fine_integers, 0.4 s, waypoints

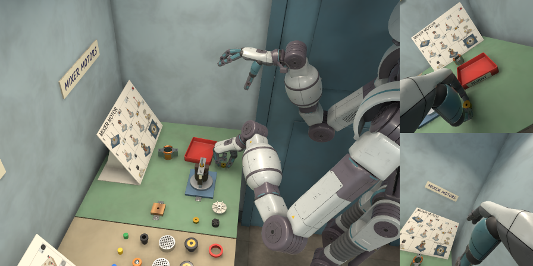R 627 -8 423, 54 21 -81, 82 9 57, 119, tips 21 -14 152, 30 130 154, 6 130 154. L 595 99 20, 1 0 -100, -92 -39 -1, 9, tips 21 -38 153, 24 -77 154, 9 -56 78. Base. Camera 86 1158 1156, 40 -66 -63, -85 -52 1
62735,-794,42276,17873,20821,7770,11900,2133,-1364,15189,2989,12975,15354,576,13039,15447,59452,9900,2038,-26173,17331,-104,852,2091,-3778,15290,2378,-7716,15441,896,-5622,7825,0,0,0

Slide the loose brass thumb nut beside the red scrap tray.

62751,-817,42211,17773,20727,7763,11900,2125,-1353,15192,2996,12954,15362,572,13023,15453,59485,9967,2293,-26182,17343,-59,1578,2077,-3151,15300,2340,-8416,15444,897,-5574,8020,19,-17,-2
